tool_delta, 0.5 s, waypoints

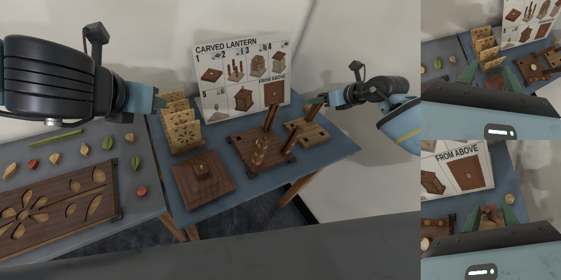R 408 428 531, -27 70 66, 93 0 37, 44. L -139 255 308, 13 70 70, 98 1 -19, 55. Base. Head -7 52. Camera 551, 0 79 62, 100 0 0

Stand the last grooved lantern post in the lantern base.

R500500500500500500456
